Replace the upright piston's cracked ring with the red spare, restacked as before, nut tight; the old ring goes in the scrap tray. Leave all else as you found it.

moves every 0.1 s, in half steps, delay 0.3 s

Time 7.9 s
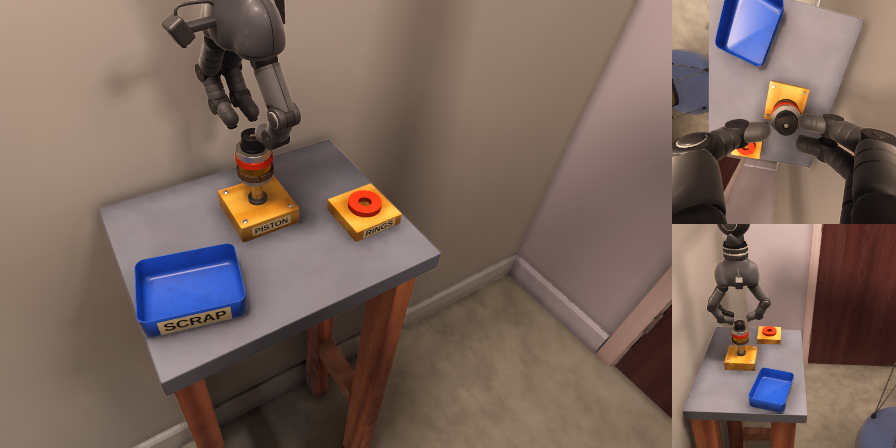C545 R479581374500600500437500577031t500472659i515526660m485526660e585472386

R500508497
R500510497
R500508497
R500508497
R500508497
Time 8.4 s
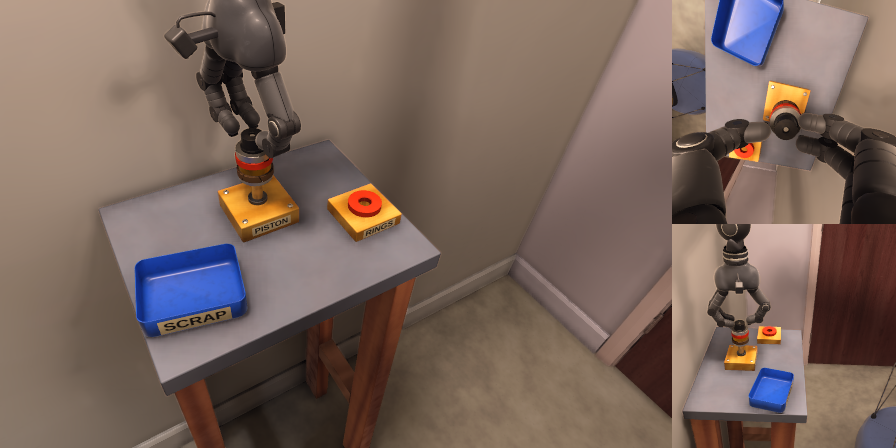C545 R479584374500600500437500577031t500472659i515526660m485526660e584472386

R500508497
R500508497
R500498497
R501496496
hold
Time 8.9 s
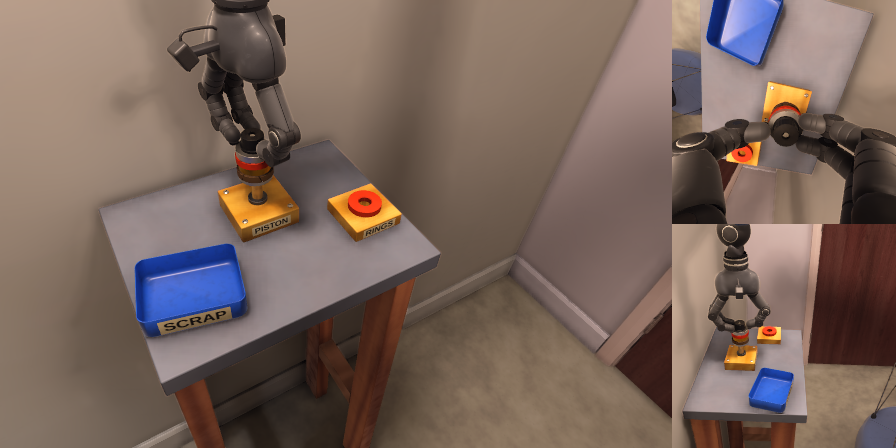C545 R479587374500600500437500577031t500472659i515526660m485526660e584474387

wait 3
R500494497t500502500i500499500m500499500
R500492497503500500500t500505500i500495500m500495500
R500492497t500505500
Rt500504500i500495500m500495500
Rt500503500i500500501m500501500
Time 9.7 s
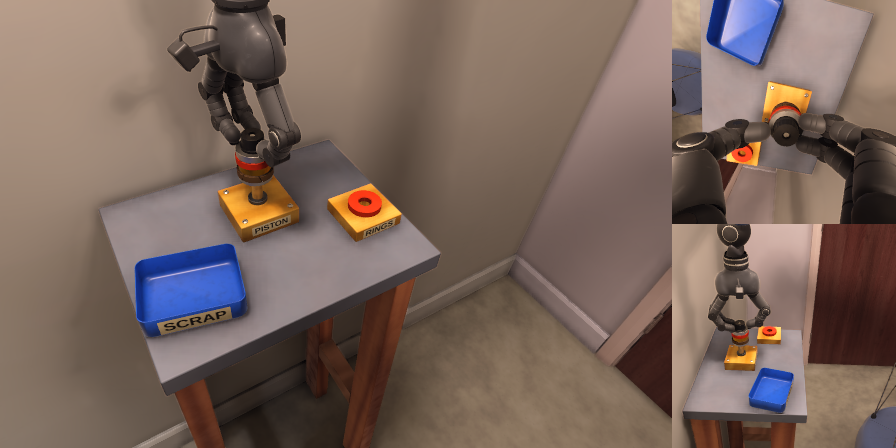C545 R479587374500600500437500577030t500473658i515525660m485525660e584474387

Rt500501499i500497499m500497499
Rt500507495i500492496m500492496
Rt500511493i500488494m500487494
R501498496500494500500t500510494m500489494
R503496497500460500500t500511494i500488494m500488494
R503496497499422499500t500513493i500486493m500487494e494480486
R501496496499404499500
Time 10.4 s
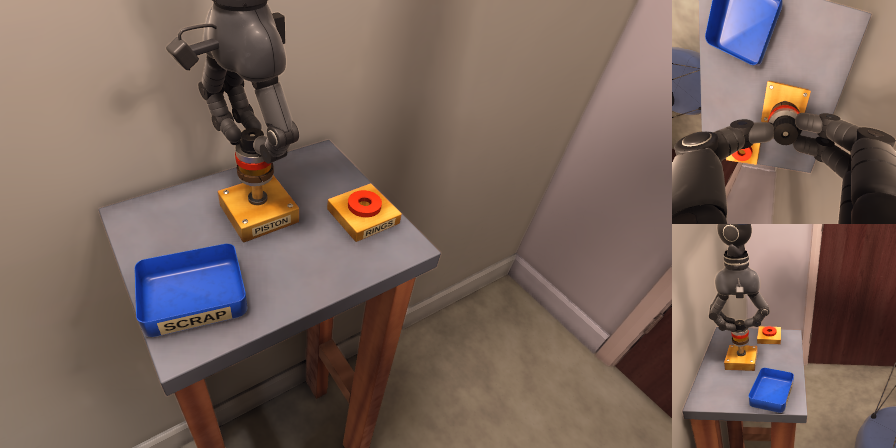C545 R479586374500600501437499577021t500478658i515522660m485522660e584473386

R501496496499402499500e494474480
R503496497499402499500
R503496497500400500500e492472476
R503496497500398500500
R503496497500398497500e487470471
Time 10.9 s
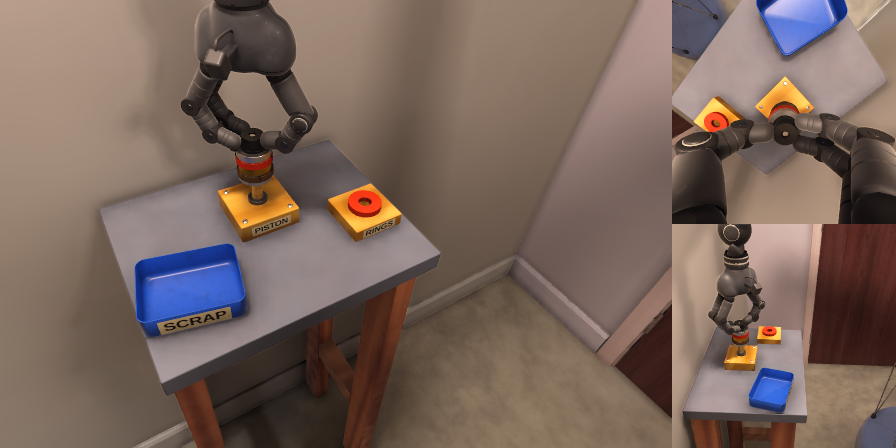C545 R479586374499600500402499520021t500478658i515522660m485522660e584467383

R500496497500398497500
R501496496501398499500e484468465
R501496496500398500500
R501496496500398500500e482470461
R503496497501398499500
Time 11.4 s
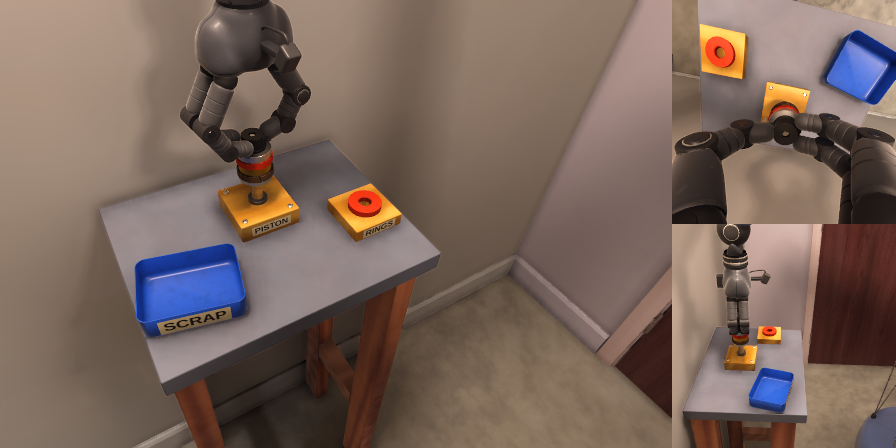C545 R479586374499600500428499430021t500478658i515522660m485522660e583458377

R501496496501396499500
R501496496501392501500e479470455
R503494497501394501500
R503494497503396500500
R503496497501400501500e482486469
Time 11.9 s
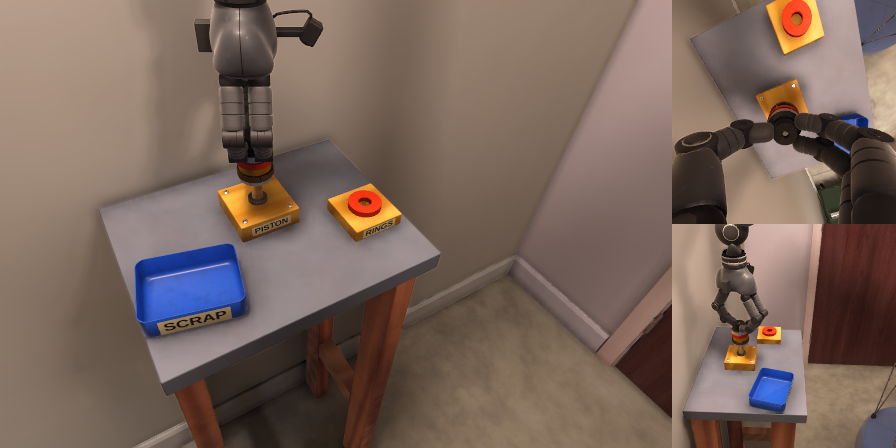C545 R478586374500600499519499402021t500478658i515521660m485522660e580449366

R503496497500406500500e490498490
R503496497500408500500e493506499
R503496497501408501500e496504502
R503494497501408501500e496504502
R503496497500408500500e497506503
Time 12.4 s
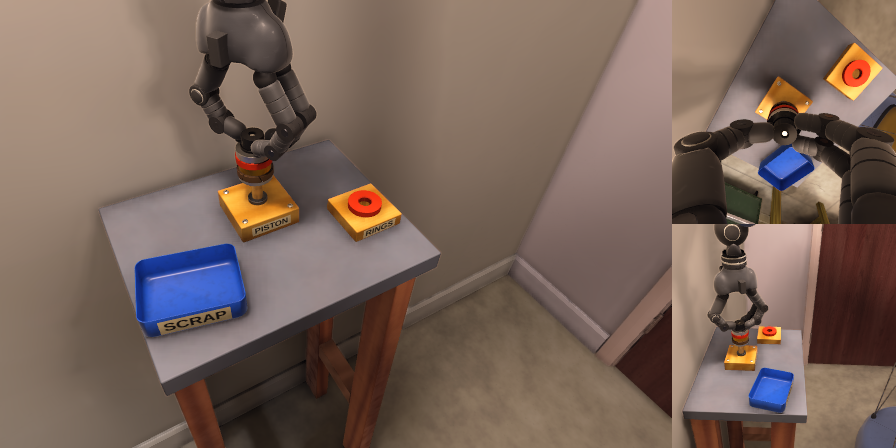C545 R478586374501600499592499461021t500478658i515521660m485521660e577442357

R503496497499408501500e497506503
R504494496499408501500e499504504
R504494496499408501500e499506504
R504496496499406501500e500506506
R504496496499406501500e499506507
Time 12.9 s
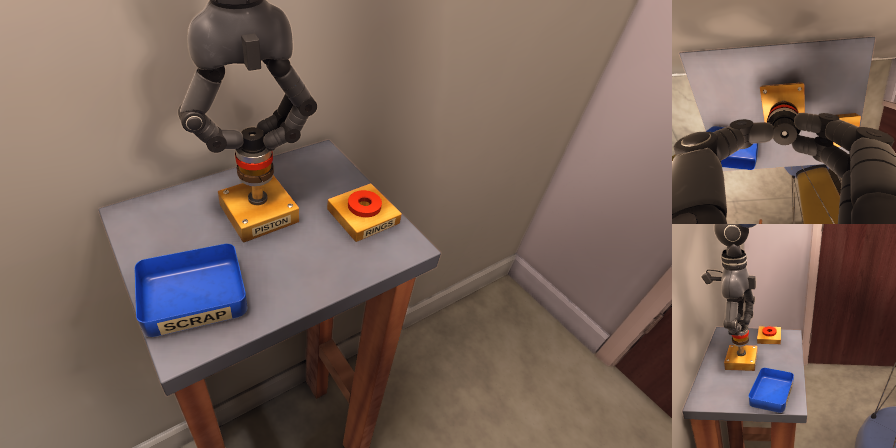C545 R478586374501600500588499547021t500478658i515521660m485521660e576442356

R504496496499408501500e499506507
R504496496499408501500e500506506
R506496497499422501500t500507496i500492496m500493496e499508507
R504496498500448500500t500501500i500499500m500499500e500508508
R503496497500472500500t500498500i500501500m500501500
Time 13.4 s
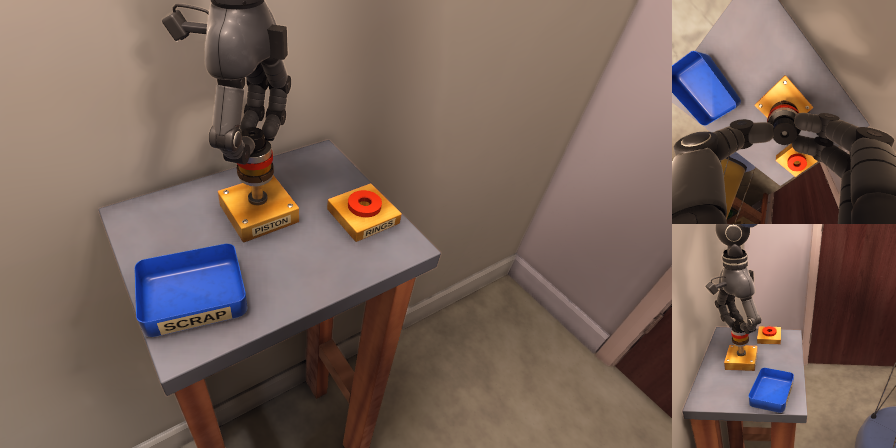C545 R478586374501600500518499598021t500478658i515521660m485521660e576442356

R503496497t500497500i500503500m500503500
R503496497497498500500
Rt500498500
R499498499500500500500i500501500m500502500
R497498497503520500500e500520523
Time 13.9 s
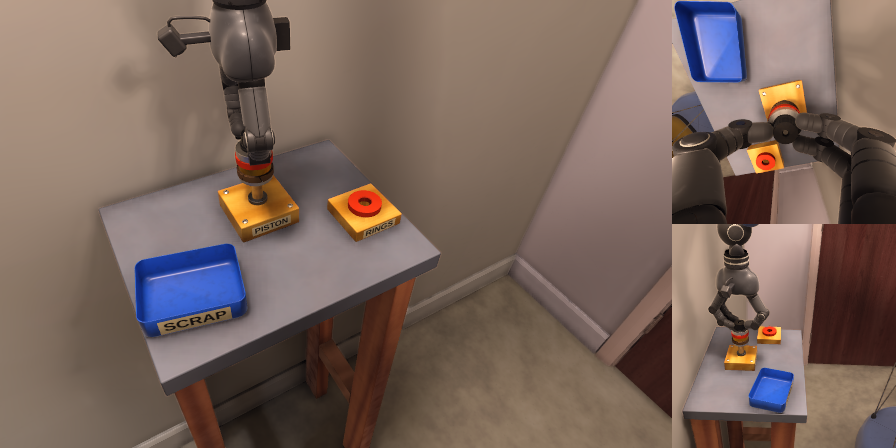C545 R479586374500600501474499597024t500476658i515523661m485522660e577441356

R498498496501564499500
R501500499500596500500
R499498499500606500500
R497496497500606500500t500500501
R498498496501604499500
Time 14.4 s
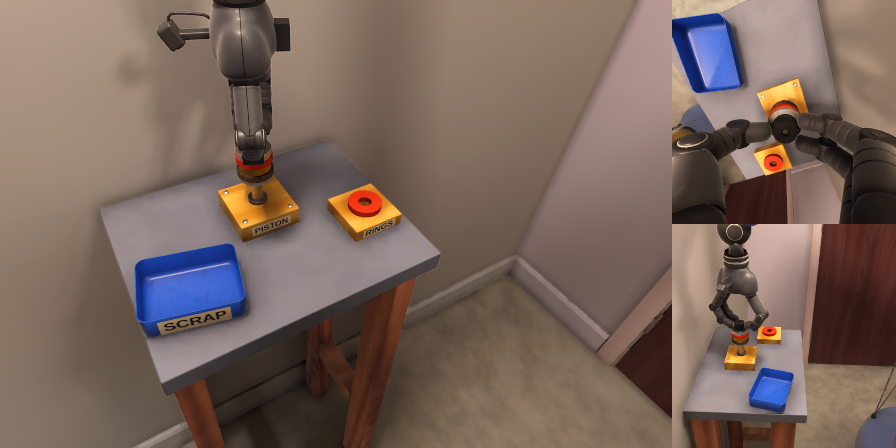C545 R479586374501600500496500600028t500474658i515525660m485525660e578445361

R500498497501602499500
R500498497501602499500e501538531
R500498497501602499500
R500498497501600499500
R500498497503600500500
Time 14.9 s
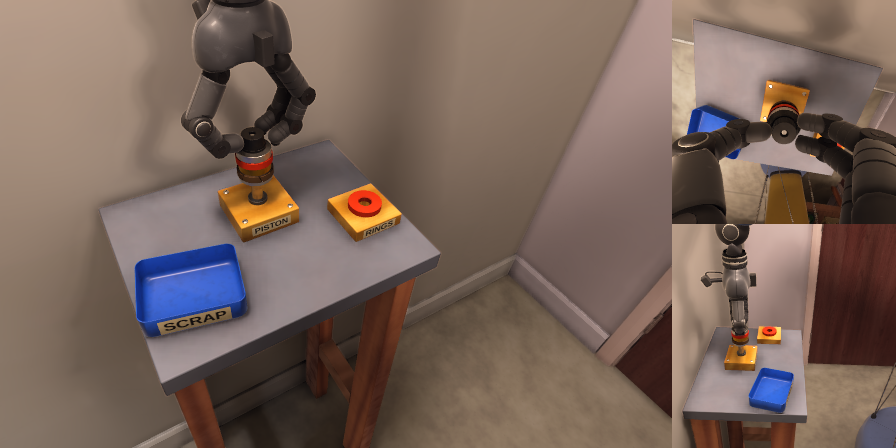C545 R478586374501600499583500556029t500474659i515525660m485525660e581455373

R500498497501600501500e502538527
R500498497500598500500
R501498499500596500500
R501498499501596499500e498536520
R501498496501596499500
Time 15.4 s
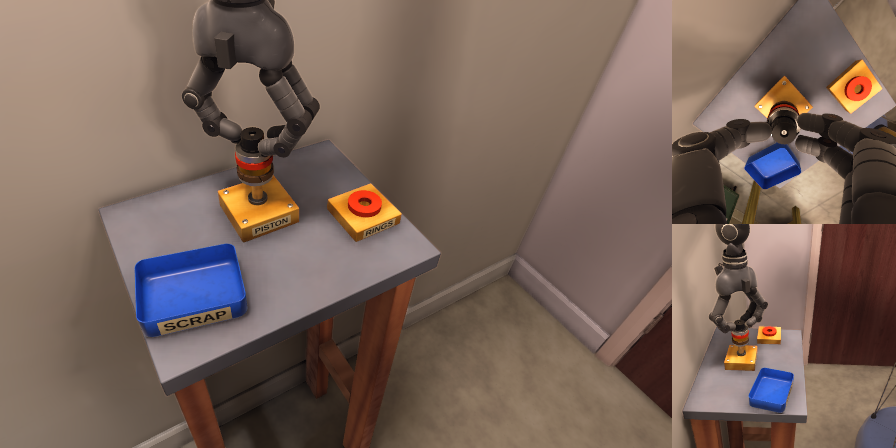C545 R478586374500600500593500462029t500474659i515525660m485525660e583465381

R498498496500596500500e498534517
R500500497500598500500
R501496499501598499500
R501498496501596499500e497530511
R501498496500596500500
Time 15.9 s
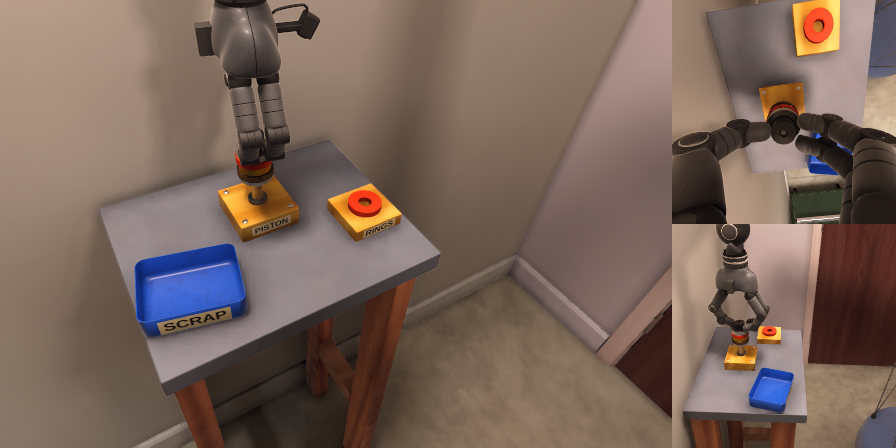C545 R479586374499600499524500403029t500474659i515525660m485525660e584474387

R501498496500596500500
R501498496500596500500e496528510
R501498496500594500500
R501498496501590499500
R500498497501586499500e492522503
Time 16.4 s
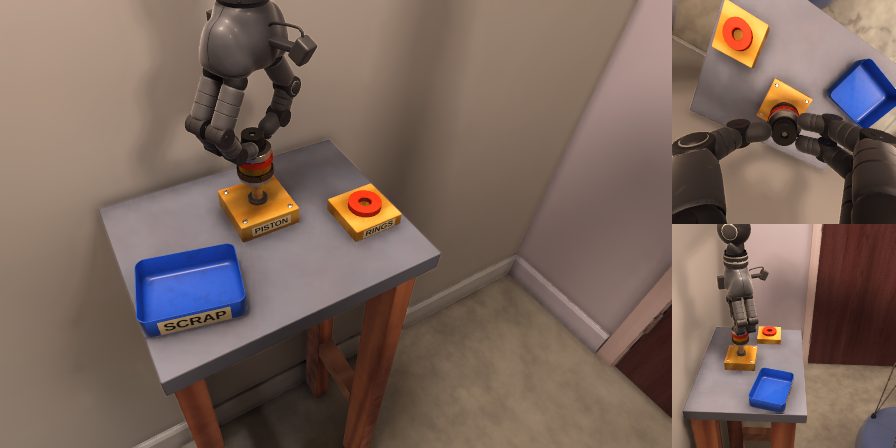C545 R479586374499600500436499423029t500474659i515525660m485525660e585482391

R498498496500586500500e493506499
R500496494500586500500
R500496494500586500500e496494496
R500500497500588500500e496490493
R500496497501592499500t500501500i500499500m500499500
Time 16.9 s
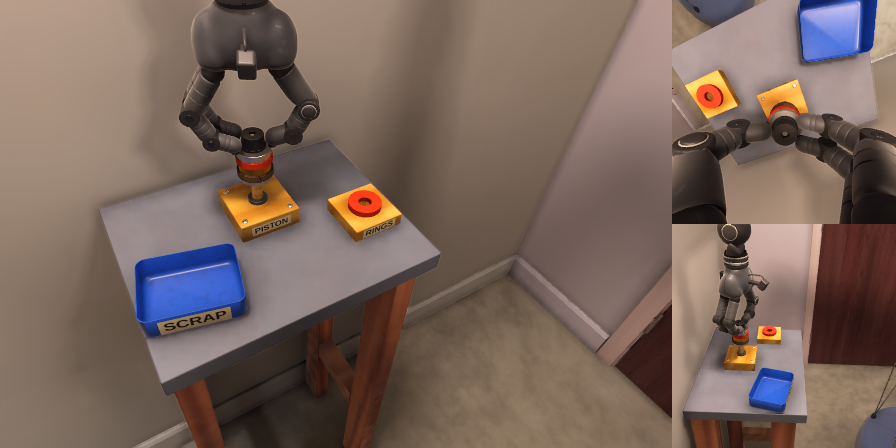C545 R479586374500600500400500499029t500474659i515525660m485525660e584486393

R500498497501576499500t500505500i500495500m500495500e494510500
R500498497500550500500e497488494
R501496496500526500500t500504500i500495500m500495500
Rt500499499i500499499m500499499e498496496
Rt500502498i500496498m500496498
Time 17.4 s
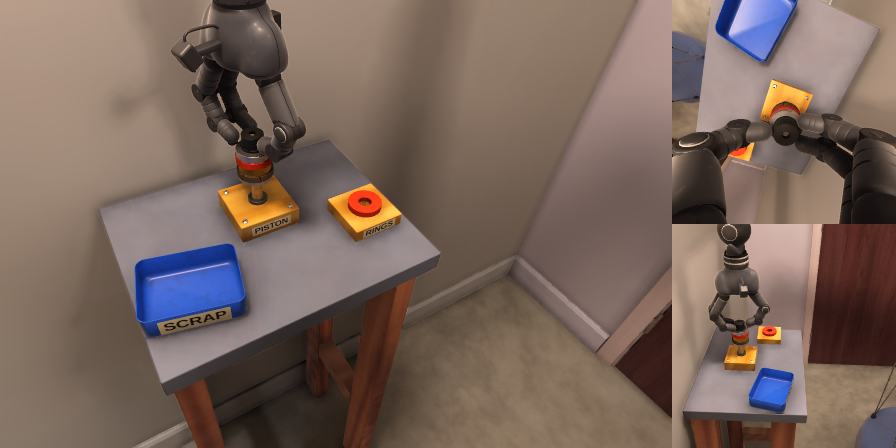C545 R479586374500600500431500572026t500475659i515524660m485524660e584486392

Rt500505496i500494496m500493496
Rt500507496i500492496m500492496
R501496496500474500500e498484493
R503496497500434500500t500507496i500492496m500491496e498470487
R503496497500408500500
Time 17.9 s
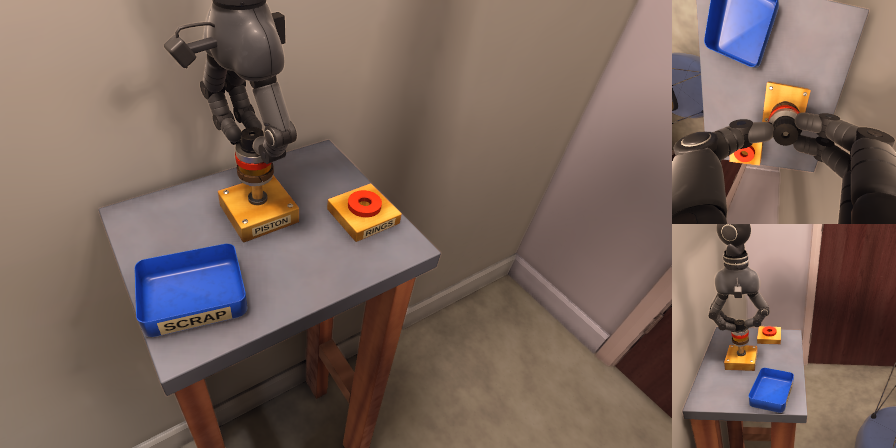C545 R479586374500600500440500580022t500477658i515522661m485523661e584483391

R501496499500402500500e498476487
R501496499500402500500t500507497
R501496499500402500500e498474484
R500496497499400501500
R500496497500402500500e497474483
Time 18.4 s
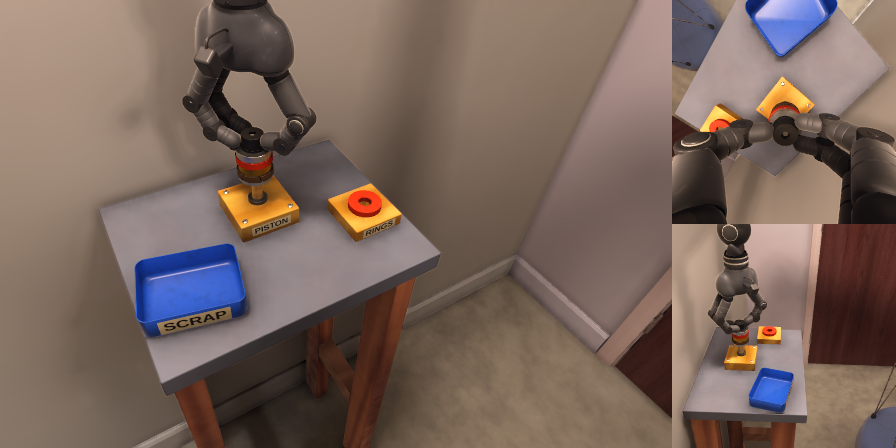C545 R479586374500600500405500531022t500477658i515522660m485522660e584476388

R500496497500402500500
R500496497500404500500e495472479
R500496497500404500500
R500496497500402500500e492472476
R500496497499402501500
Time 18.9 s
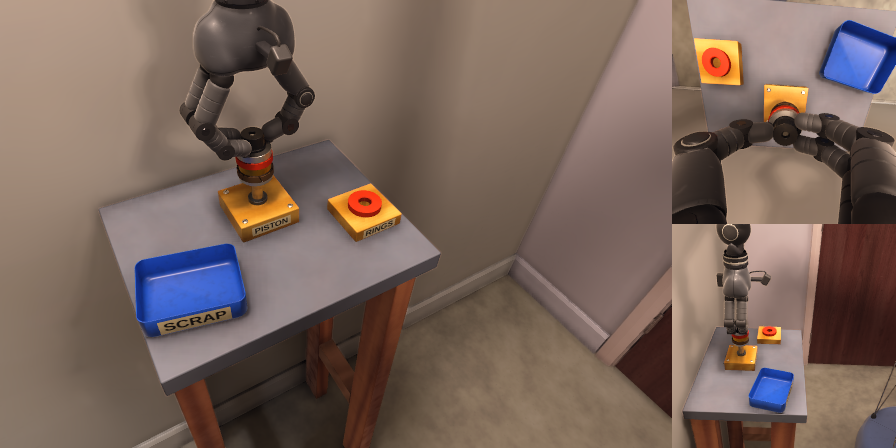C545 R479586374500600500420500441022t500477658i515521660m485522661e584468384

R500496497499402501500e491472475
R500496497500400500500
R501496496500400500500
R501496496500400500500e488470466
R501496496500398500500
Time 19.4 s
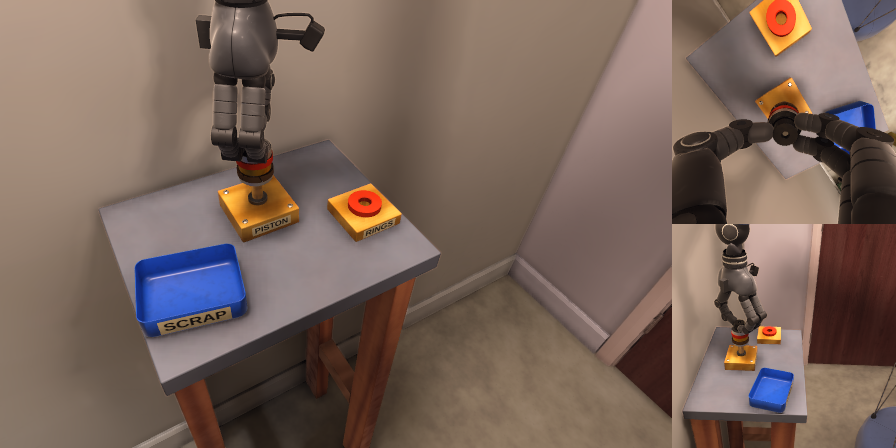C545 R479586375500600499501499400022t500477658i515521660m485522661e583458377

R501496496500396500500
R501496496500396500500e484472459
R501496496500396500500
R501496496499396499500
R501496496499400499500
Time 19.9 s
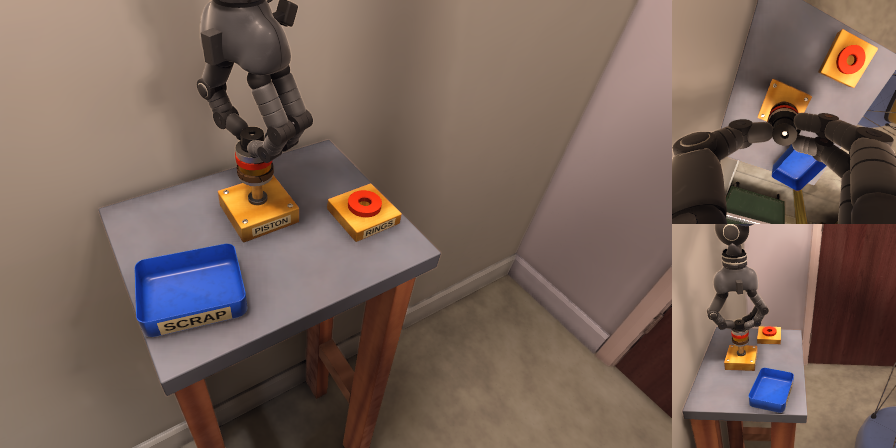C545 R478586374500600500584500445022t500476658i515521660m485521661e580449367

R501496496500404500500e487490479
R504496496500408500500e493500496
R504496496500408500500e496506502
R504496496500408500500e496506502
R504496496500406500500e496506502
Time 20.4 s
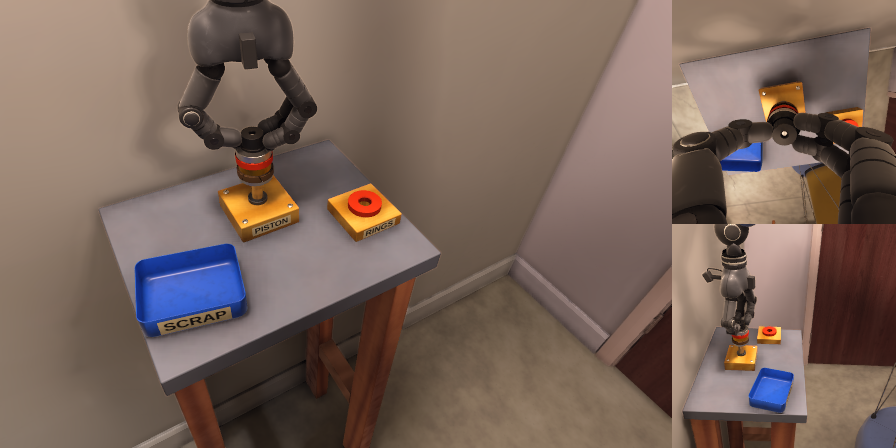C545 R478586374501600500592500539022t500476659i515520660m485521661e577442357

R504496496500406500500e496506502
R504496496500408500500e494506503
R504496496500410500500t500507497i500495497m500494496e496506504
R504496496500434500500t500503499i500498499m500498499e496508504
R506496497500460500500t500499500i500501500m500501500
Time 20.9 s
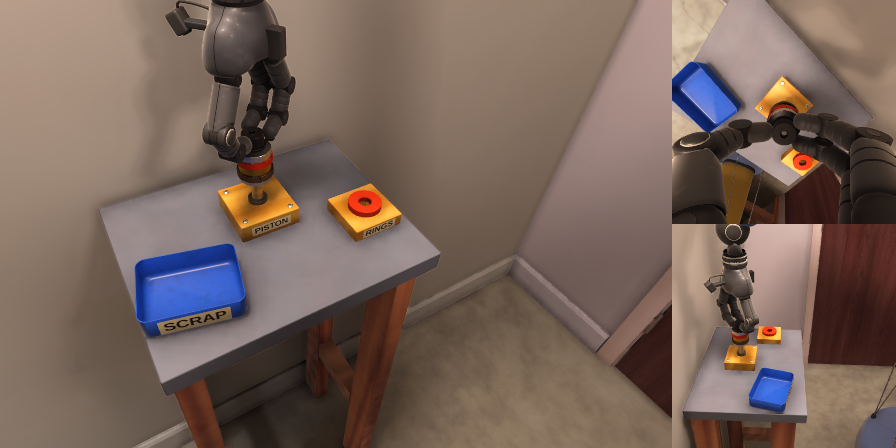C545 R478586374500600500527500596022t500476659i515520660m485521661e577442356

R504496498500482500500t500497500i500502500m500502500
Rt500496500i500503500m500504500
R500498497500500500500
Rt500499500i500502500
R498498496500506500500e497516514
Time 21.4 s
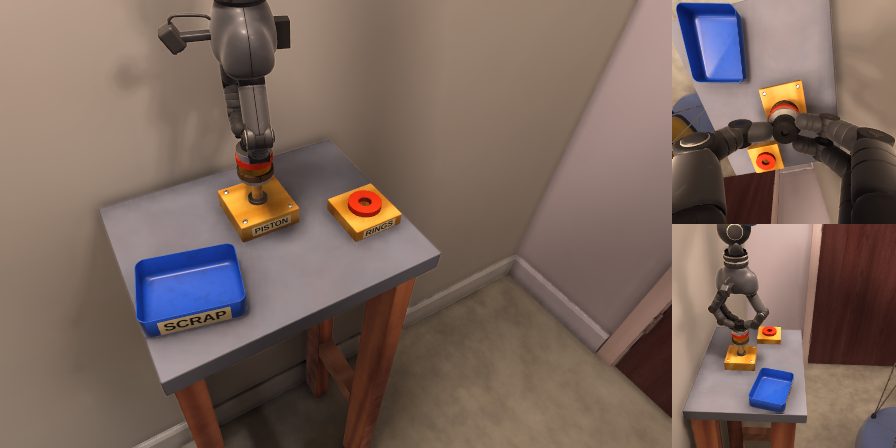C545 R479586374500600500474500597024t500475659i515523661m485522661e577441355

R498498496500542500500e507530539
R499498499500584500500
R499498499501604499500
R498498496501608499500
R498498496503604500500
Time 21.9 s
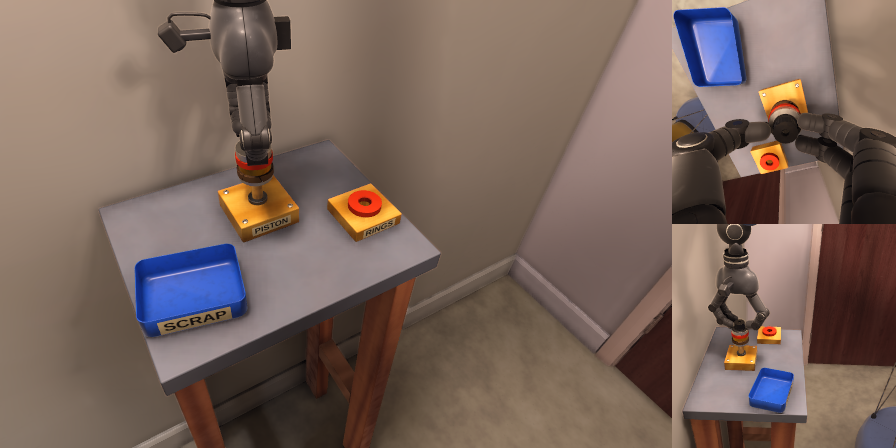C545 R479586374500600500487500599030t500473659i515525661m485525661e578443359

R500498497501600499500
R500498497500602500500
R500498497500602500500e502540532
R499498499501602499500t500501500
R498498496501602499500
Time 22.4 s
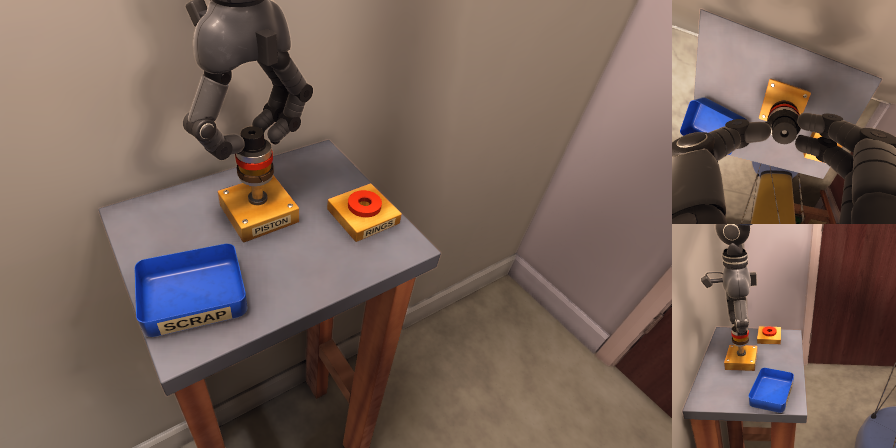C545 R478586374501600500577500564030t500473659i515525661m485525661e581454371

R498498496501600501500
R500498497500598500500e501538525
R501498499501596499500
R500496497501596499500
R501498496500596500500
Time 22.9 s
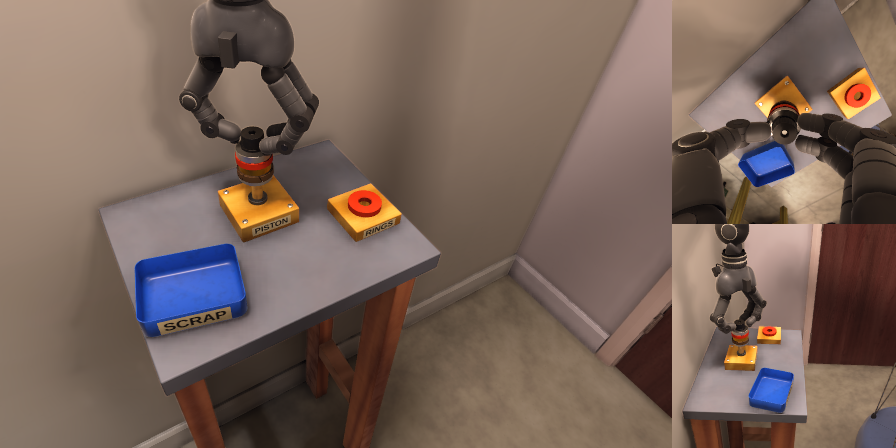C545 R478586374500600499596500471029t500474659i515525661m485525661e583464381

R501498496500596500500e499534518
R500498497501596499500
R500498497501598499500
R500498497500596500500e499532516
R501498496500596500500
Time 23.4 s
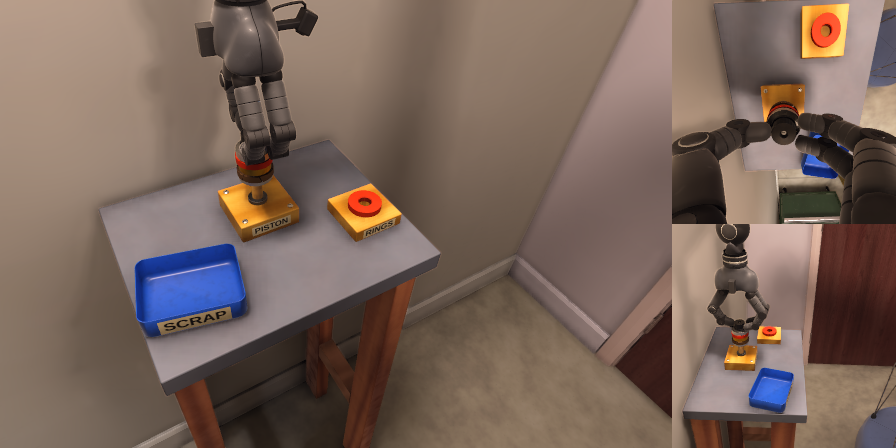C545 R479586374499600499534499406029t500474659i515525661m485525661e585473387

R501496496501596499500
R501498496501596499500e496530510
R500498497500594500500
R501498496500592500500e497526509
R501498496501590499500
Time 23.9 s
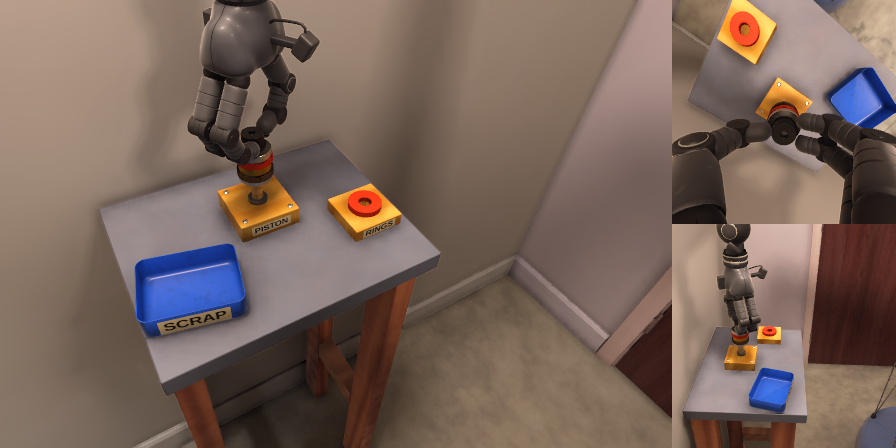C545 R479586374500600500444500417029t500474659i515525661m485525661e585481391

R500496494501586499500e493514502
R500498494500584500500e496508502
R500498497500584500500e497504500
R500498497500586500500e496492493
R498498496501592499500
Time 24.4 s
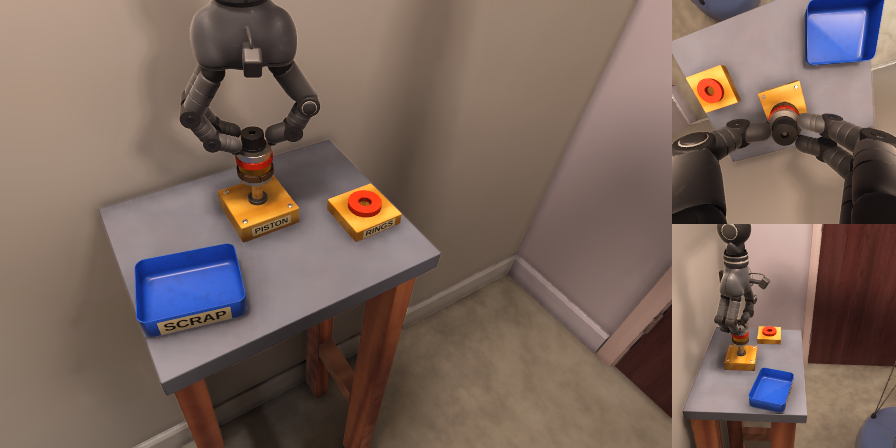C545 R479586374500600500400500491029t500474659i515525661m485525661e584486393

R500496494503588500500t500505500i500494500m500494500e496512502
R500498497501564501500e499496499
R501498499500536500500e498482493
R501496496500516500500t500499500i500499500m500498499
Rt500502498i500496498m500496497
